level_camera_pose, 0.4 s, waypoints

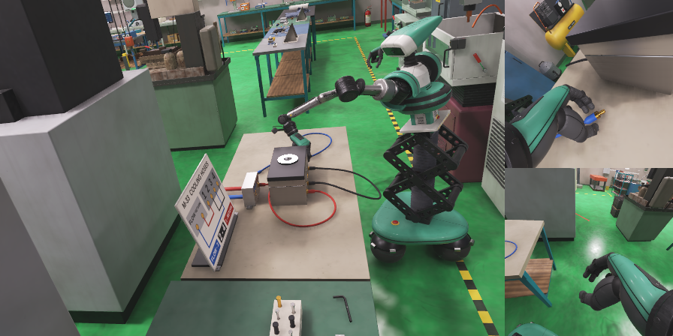R 671 621 2405, -28 87 -40, -82 0 57, 26, tips 15 26 124, 24 67 125, 6 67 125, -10 40 66, -21 39 60. L 119 861 1712, -6 100 -4, -73 -1 69, 28, tips 15 -25 125, 24 -69 125, 7 -68 125, -10 -40 66, -21 -39 59. Base. Camera 880, -7 45 89, 99 14 0
R668655851472587460418500557026t500500500i500500500m500500500r500500500l500500500 L530715678494600496427499569028t500500500i500500500m500500500r500500500l500500500 B500500500

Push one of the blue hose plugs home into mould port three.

Ri501500500 L530717678495600495427500568029i500499500l500500499
